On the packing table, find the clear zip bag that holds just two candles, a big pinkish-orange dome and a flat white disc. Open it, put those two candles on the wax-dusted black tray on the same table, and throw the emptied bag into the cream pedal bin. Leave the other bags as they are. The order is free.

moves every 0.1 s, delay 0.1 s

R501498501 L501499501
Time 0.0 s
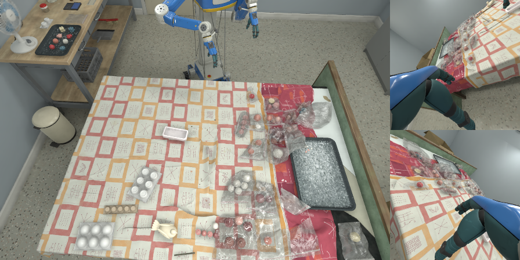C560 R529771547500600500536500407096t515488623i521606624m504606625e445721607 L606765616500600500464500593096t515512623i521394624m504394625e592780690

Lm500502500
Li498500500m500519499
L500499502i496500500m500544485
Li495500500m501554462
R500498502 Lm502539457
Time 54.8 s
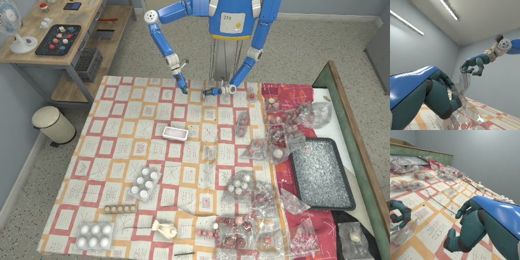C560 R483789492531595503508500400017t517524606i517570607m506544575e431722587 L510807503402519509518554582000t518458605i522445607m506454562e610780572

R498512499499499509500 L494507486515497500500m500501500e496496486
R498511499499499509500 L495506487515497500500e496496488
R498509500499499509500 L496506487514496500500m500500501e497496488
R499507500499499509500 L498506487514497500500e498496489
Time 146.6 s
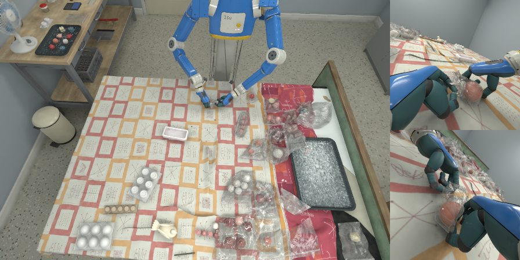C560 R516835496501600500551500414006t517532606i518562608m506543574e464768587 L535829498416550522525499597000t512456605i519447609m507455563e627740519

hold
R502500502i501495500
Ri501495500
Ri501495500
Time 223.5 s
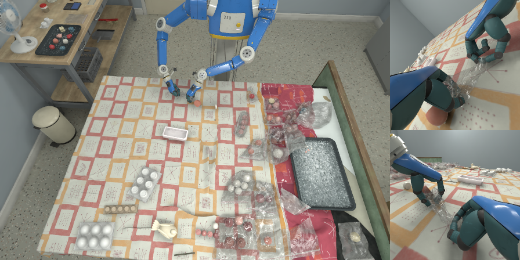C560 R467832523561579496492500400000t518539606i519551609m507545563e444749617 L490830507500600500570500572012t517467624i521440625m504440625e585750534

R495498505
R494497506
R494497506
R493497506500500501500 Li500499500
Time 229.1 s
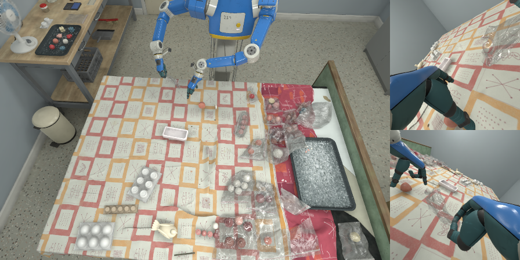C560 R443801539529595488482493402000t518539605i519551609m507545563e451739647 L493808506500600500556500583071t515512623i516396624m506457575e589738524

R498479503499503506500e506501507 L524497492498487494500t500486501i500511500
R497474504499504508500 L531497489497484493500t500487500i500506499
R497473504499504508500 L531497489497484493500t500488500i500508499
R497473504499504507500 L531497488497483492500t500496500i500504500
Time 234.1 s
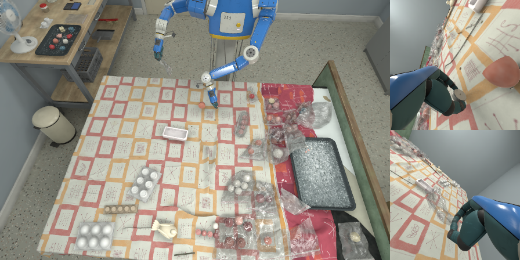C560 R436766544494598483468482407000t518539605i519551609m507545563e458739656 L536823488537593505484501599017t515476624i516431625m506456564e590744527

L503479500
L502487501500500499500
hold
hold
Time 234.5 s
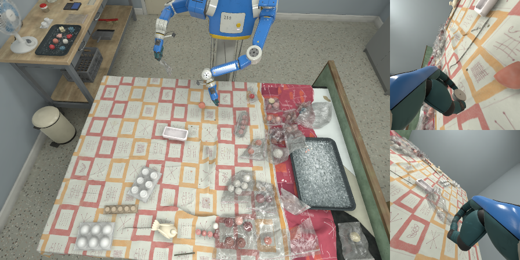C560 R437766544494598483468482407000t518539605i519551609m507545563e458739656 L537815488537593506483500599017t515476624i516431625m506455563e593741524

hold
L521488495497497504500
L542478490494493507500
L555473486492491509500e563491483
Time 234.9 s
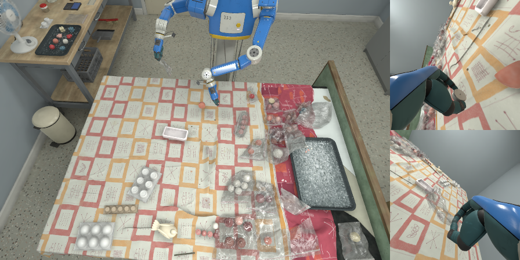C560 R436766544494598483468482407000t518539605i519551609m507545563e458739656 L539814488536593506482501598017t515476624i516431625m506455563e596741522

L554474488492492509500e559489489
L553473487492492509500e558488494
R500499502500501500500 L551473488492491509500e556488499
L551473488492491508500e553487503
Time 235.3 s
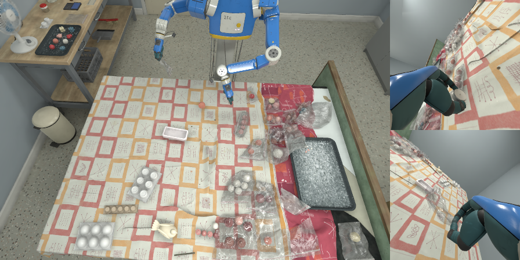C560 R437766544494598483468482407000t518539605i519551609m507545563e458739656 L560803481522598498469509595017t515476624i516431625m506455563e623737517

L551474488492491508500e553486507
R501498501 L551475488492492508500e551486511
L551474488492492508500e549485515
L551474488492492508500e547484518
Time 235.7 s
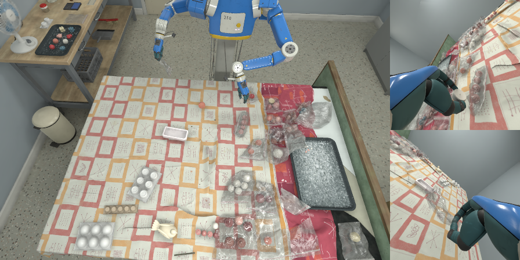C560 R436766544494598484467483407000t518539605i519551609m507545563e458739656 L580793475510599489456515589017t515476624i516431625m506455563e645731519

L551475489492492509500e545481520
L552477489492491509500e543481523
L553479488492491509500e540481526
L554483488492491509500e538482529
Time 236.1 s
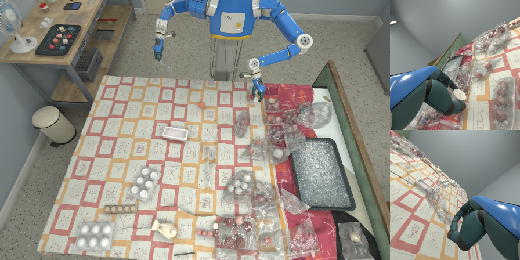C560 R437766544494598484467483407000t518539605i519551609m507545563e458739656 L601783469499598478444518581017t515476624i516431625m506455563e665723527

L554487488491492509500e534483530
L555490488491492509500
L556492489491491509500
L556493489491491509500
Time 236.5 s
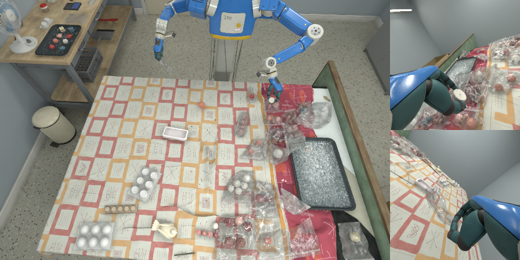C560 R437766545494598484467483407000t518539605i519551609m507545563e458739656 L623777462490594466432518571017t515476624i516431625m506455563e680716539

L556494489491491509500e519484527
L556494489491491509500e516485525
L556494489491491509500e513485522
L556495489491491509500
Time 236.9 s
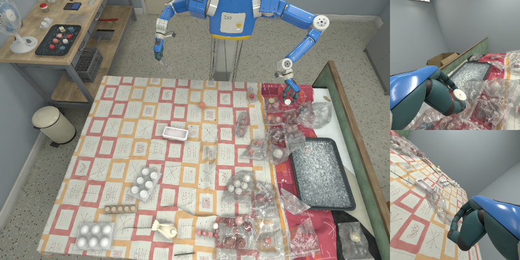C560 R437766545494598484467483407000t518539605i519551609m507545563e458739656 L649774455482586452420516558017t515476624i516431625m506455563e690708553

L555494488491492509500
L555494489491492509500
L556493489491491509500
L554494489491491509500
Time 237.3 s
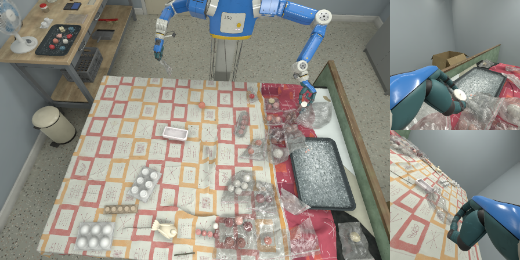C560 R437766544494598484467483407000t518539605i519551609m507545563e458739656 L672772449477576439412510546017t515476624i516431625m506455563e693706559

L555494489491491509500e501500503
L554494489491491509500
L551494489492491508500
L532497494495494505500
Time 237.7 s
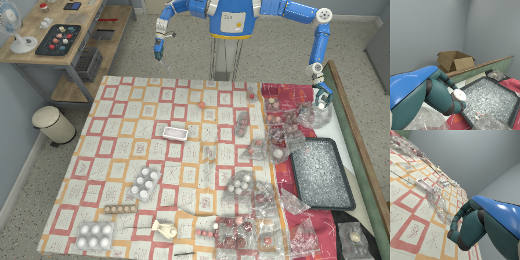C560 R437766544494598484467483407000t518539605i519551609m507545563e458738656 L695770442476565428406502533017t515476624i516431625m506455563e693707560

hold
hold
hold
hold
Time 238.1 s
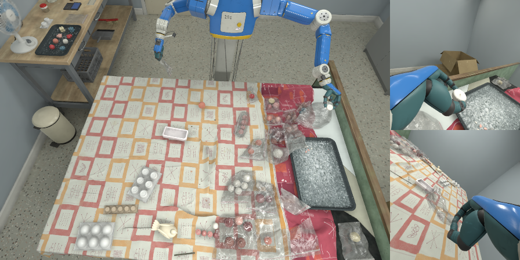C560 R437766544494598484467483407000t518539605i519551609m507545563e458738656 L701769441477562425405500530017t515476624i516431625m506455563e693708560

hold
L498498501
hold
hold
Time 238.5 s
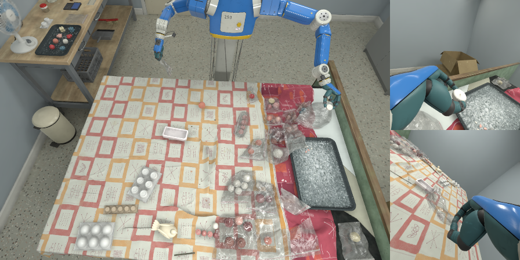C560 R437766544494598484467483407000t518539605i519551609m507545563e458738656 L700769441477562425405500530017t515476624i516431625m506455563e693708560

hold
L499498501 B500502498
B500510492
B500523482
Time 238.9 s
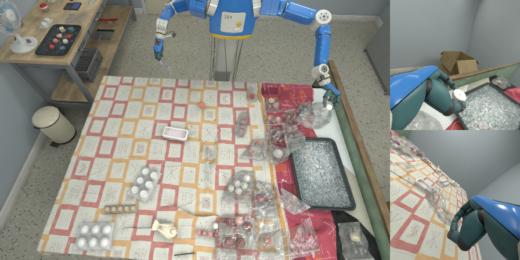C560 R437766545494598484467483407000t518539605i519551609m507545563e459738656 L699769440477562425405501530017t515476624i516431625m506455563e693708560

L503500501500500501500 B500537472
B500549464
B500557457
B500562453
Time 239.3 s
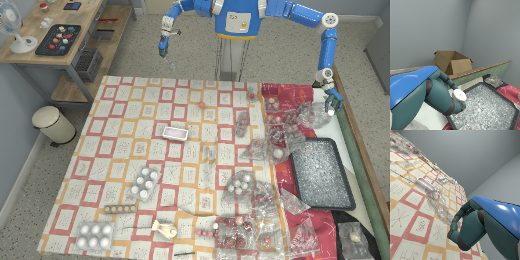C560 R449766557493598484457482411000t518539605i519551609m507545563e484738665 L699769425469562428408500540017t515476624i516431625m506455563e707708544

B500563452
B500560454
B501554458
B501545465
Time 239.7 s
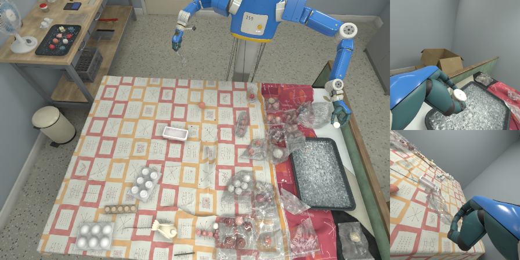C560 R470765569490598485446482418000t518539605i519551609m507545563e517738672 L700770404459562433415499552017t515476624i516431625m506455563e722708522

B500533474
B499521483
hold
hold
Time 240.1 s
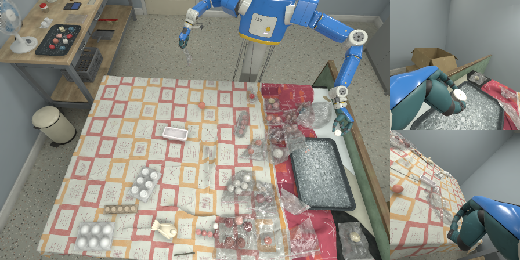C560 R478765573489598486441482421000t518539605i519551609m507545563e530738674 L698770396455562435418499557017t515476624i516431625m506455563e726707513

hold
hold
hold
hold
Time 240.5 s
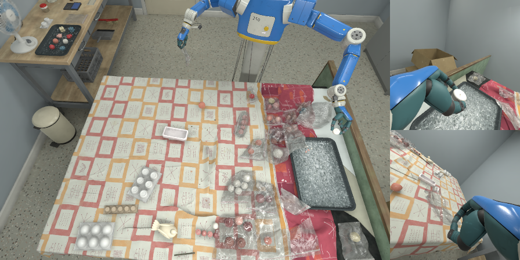C560 R475767574490598486441483421000t518539605i519551609m507545563e530738674 L696769397456562435418500557017t515476624i516431625m506455563e726708513

hold
hold
hold
hold
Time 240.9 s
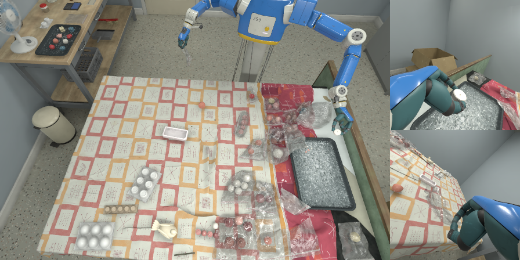C560 R477766574489598486441483421000t518539605i519551609m507545563e530738674 L698770397455562435418500557017t515476624i516431625m506455563e726708513

R499500502 L499498502
R500504501e500505500 L500503501e500505500
R500511501e500512500 L500510501e500512500
R500518501e500519500 L500518501e500519500
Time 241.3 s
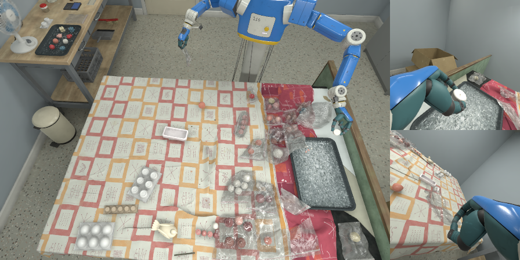C560 R476769574489598486441483421000t518539605i519551609m507545563e530740674 L697772397455562435418500557017t515476624i516431625m506455563e726710513

R500524501e501523500 L500523501e500524500
R500527501e502525500 L500526501e499527500
R500524501e501523500 L500523501e500524500
R500521501e500522500 L500520501e500521500
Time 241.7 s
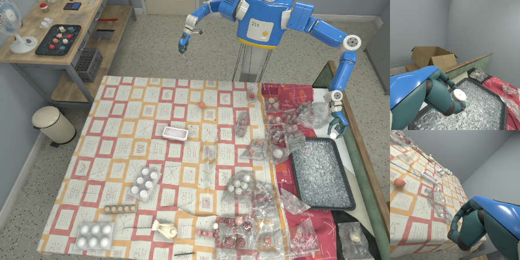C560 R476778574489598486441483421000t518539605i519551609m507545563e530748674 L697781397455562435418500557017t515476624i516431625m506455563e726718513

R500521502e500522500 L500520501e500522500
R500521502e500522500 L500520501e500522500
R500520501e500522500 L500520502e500522500
R500520501e500521500 L500519501e500521500
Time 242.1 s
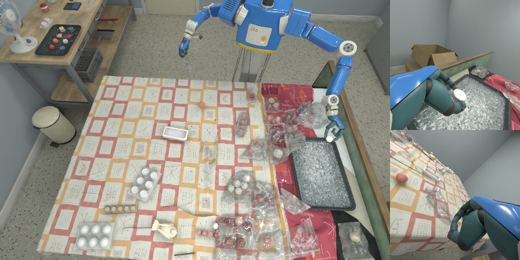C560 R476787574489598486441483421000t518539605i519551609m507545563e531757674 L697791397455562435418500557017t515476624i516431625m506455563e726728513

R500519501e500521500 L500518501e500521500
R500517501e499520500 L500516501e501519500
R500511501e498517500 L500511502e501514501
Re498508500
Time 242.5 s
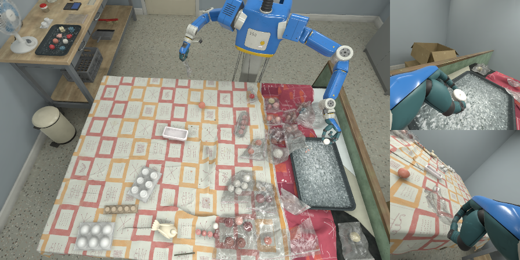C560 R477795574490598486441483421000t518539605i519551609m507545563e530766674 L697799397455562435418500557017t515476624i516431625m506455563e726736513

hold
hold
L500499501
R500500501
hold
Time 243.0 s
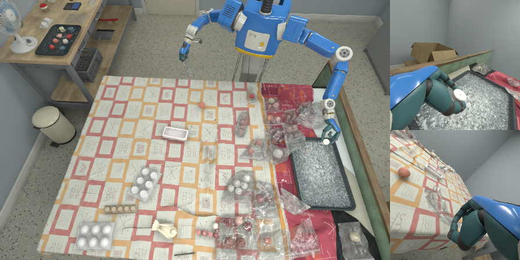C560 R477796574490598486441483421000t518539605i519551609m507545563e530768674 L697799397455562435418500557017t515476624i516431625m506455563e726738513

Le501509502
Le502519506
Le502523508
L500498501e501523509
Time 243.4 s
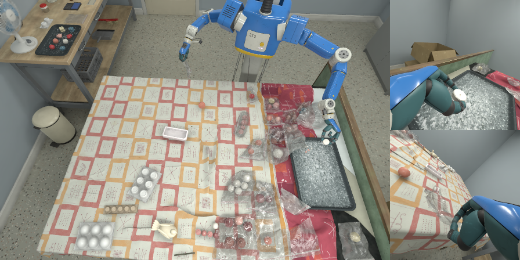C560 R476796574490598486441483421000t518539605i519551609m507545563e530768674 L697799397455562435418500557017t515476624i516431625m506455563e727741514

Le500526509
Le498528509
L500499501e496529509
Le494530509
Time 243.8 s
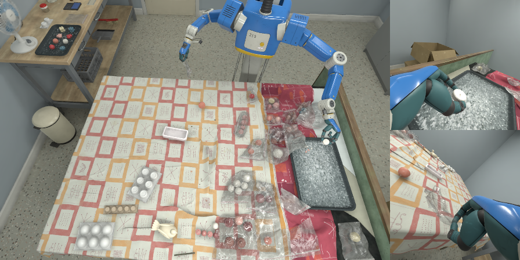C560 R477796574490598486441483421000t518539605i519551609m507545563e530768674 L697799397455562435418500557017t515476624i516431625m506455563e726754519

Le492532508
Le489532508
Le486533507
Le483533506
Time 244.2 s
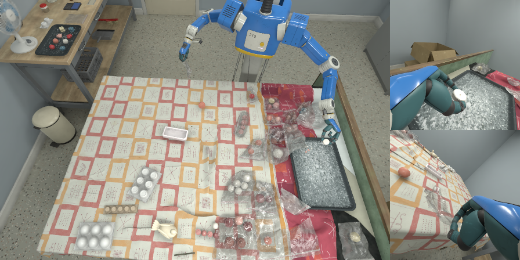C560 R477796574489598486441483421000t518539605i519551609m507545563e530768674 L697799397455562435418500557017t515476624i516431625m506455563e724764522

Le480532505
Le477531504
Le474530502
Le472528501
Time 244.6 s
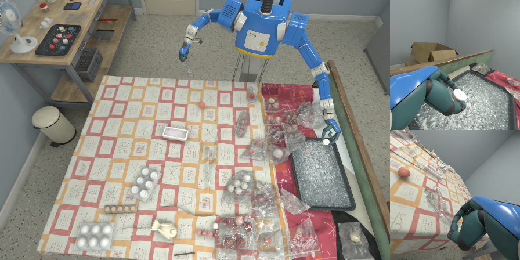C560 R477796574490598486441483421000t518539605i519551609m507545563e530768674 L697799397455562435418500557017t515476624i516431625m506455563e713781524

Le470526499
Le467524498
Le465521496
Le463518495
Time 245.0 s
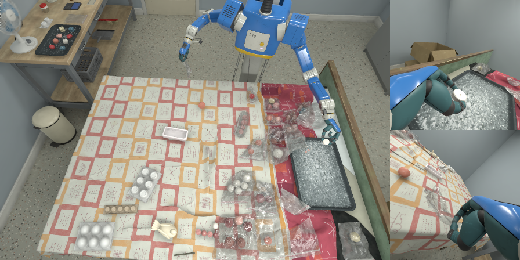C560 R477796574489598486441483421000t518539605i519551609m507545563e530768674 L697799397455562435418500557017t515476624i516431625m506455563e700790524

Le462515493
L502505496e468509491
L505518485499500501500e483499487
L509529476497501502500e495491484
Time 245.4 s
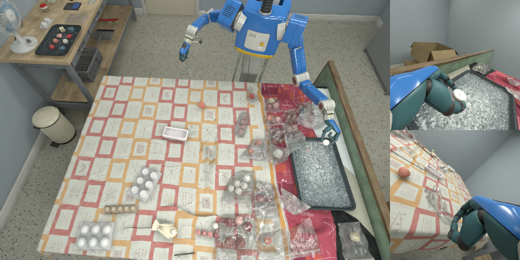C560 R476796574490598486441483421000t518539605i519551609m507545563e530768674 L698803394455561435418500557017t515476624i516431625m506455563e688794520

L511534473497501502500
L511532475497501501500
L509529477497501501500
L507524482498500501500
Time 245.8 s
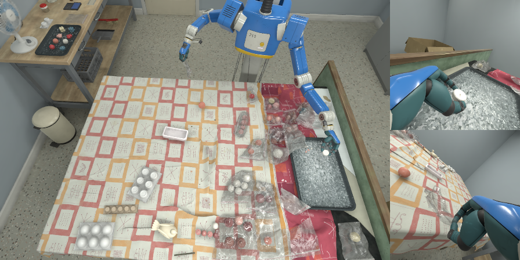C560 R477796574490598486441483421000t518539605i519551609m507545563e530768674 L701815384452558434419500559017t515476624i516431625m506455563e687789514

L505520487499500501500
L504516491499500501500
L504512495
L501510497
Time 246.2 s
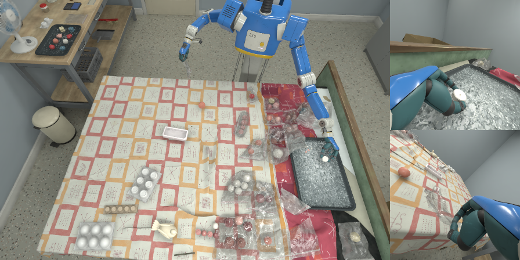C560 R476796574490598486441483421000t518539605i519551609m507545563e530768674 L703825379451556433419499559017t515476624i516431625m506455563e688778503

L500509498
L501508499
L502507499e494479483
L499506500e492479483
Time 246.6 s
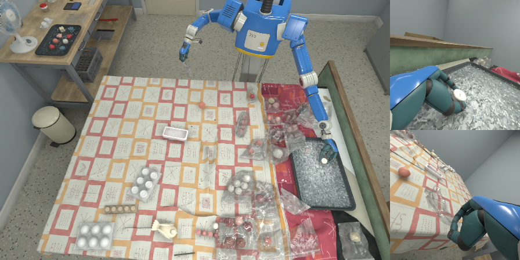C560 R476796574490598486441483421000t518539605i519551609m507545563e530768674 L703829378451556433419500559017t515476624i516431625m506455563e686772498

L497504501e495486490
L498501502500500499500e498495496
Le500498499
L500498501
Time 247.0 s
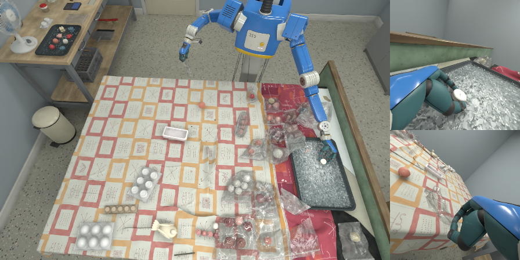C560 R476796574490598486441483421000t518539605i519551609m507545563e530768674 L702830378451556433419500559017t515476624i516431625m506455563e685768495

hold
hold
hold
Lt502490498i501511497
Lt500495499i500505499
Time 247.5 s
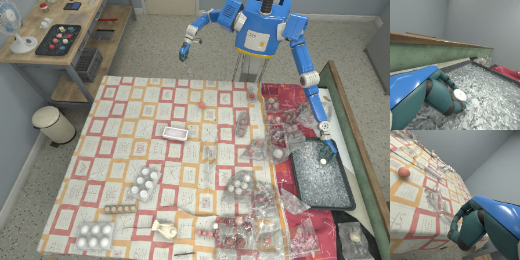C560 R476796574490598486441483421000t518539605i519551609m507545563e530768674 L702830378452556433419500559017t515476624i516431625m506455563e685768495

Lt500501500i500499500
Lt499502500i500497500
Lt500504500i501496500
Lt500510500i500490500m500501504
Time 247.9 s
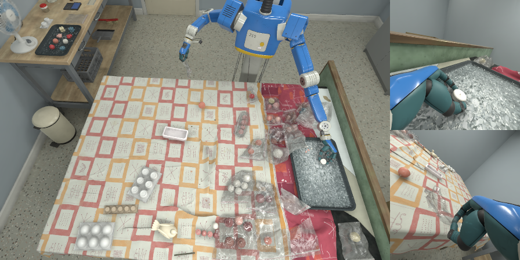C560 R476796574490598486441483421000t518539605i519551609m507545563e530768674 L702830378451556433419500559022t515478624i516428625m506455563e685768495

Lt500508500i500492500m500501506
Lm500500506
Lm500500506
Lm500500505
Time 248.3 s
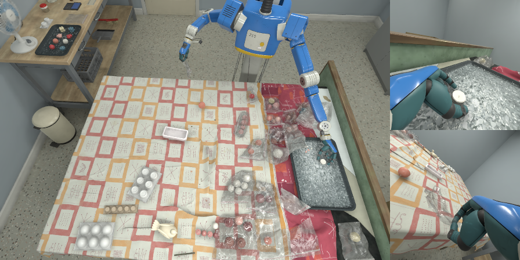C560 R476796574490598486441483421000t518539605i519551609m507545563e530768674 L702830378451556433419500559033t515486624i515420625m506456570e685768495

Lm500500504
hold
hold
hold
L503493500e504509507
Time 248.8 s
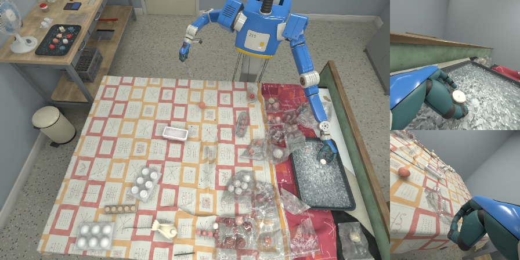C560 R476796574490598486441483421000t518539605i519551609m507545563e530768674 L702830378451556433419500559033t515486624i515420625m506456574e685768495

L502489500e508517513
L499487500e509518515
L498485501e508515514
L496480504500501499500e508521519
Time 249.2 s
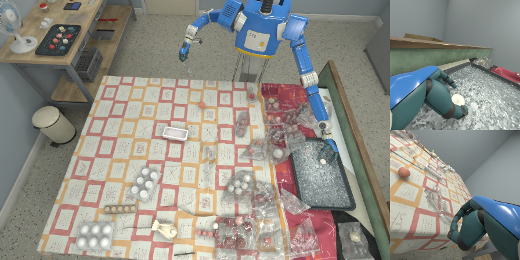C560 R477796574490598486441483421000t518539605i519551609m507545563e530768674 L703826377451556433419500559033t515486624i516420625m506456574e687773499

L494472509500503498500e508525524
L490466516499505495500
L485461522499507493500
L479460526499509491500
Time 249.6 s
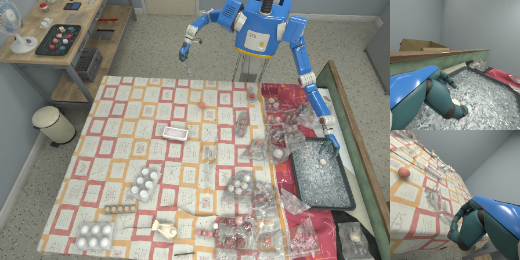C560 R477796574490598486441483421000t518539605i519551609m507545563e530768674 L698814383451560436423506564033t515486624i516420625m506456574e692786512

L476458528499511489500
L472462530500512488500
L468467530500513488500
L463474530500514488500
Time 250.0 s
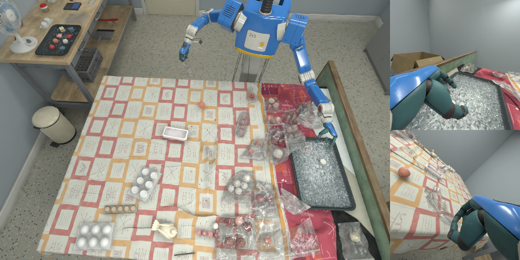C560 R476796574490598486441483421000t518539605i519551609m507545563e530768674 L690800394453566442434517573033t515486624i516420625m506456574e697790521

L459479529500514488500
L456483529500514487500
L455486530499515486500e511499511
L453487530500515486500e511497508
